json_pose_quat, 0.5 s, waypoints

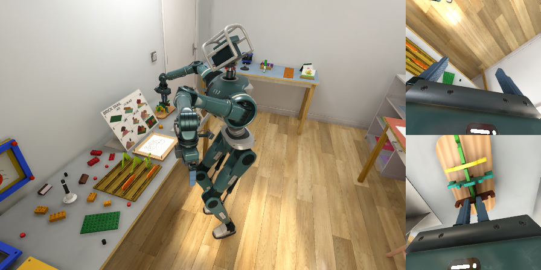R 323 -645 93, 0 -3 -100, 78 -63 2, 15. L 388 549 362, 0 0 -100, 0 100 0, 110. Base. Camera 526 1166 932, -24 -80 -55, -96 27 3
{"right": {"position": [0.323, -0.645, 0.093], "rotation": [0.014, 0.902, 0.431, -0.009], "gripper": 0.015}, "left": {"position": [0.388, 0.549, 0.362], "rotation": [0.001, 0.000, 1.000, -0.002], "gripper": 0.110}, "base": [0.000, 0.000, 0.000]}

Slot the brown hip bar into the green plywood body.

{"right": {"position": [0.323, -0.645, 0.068], "rotation": [0.007, 0.900, 0.436, -0.011]}, "left": {"position": [0.390, 0.546, 0.363], "rotation": [0.000, 0.000, 1.000, 0.000]}}
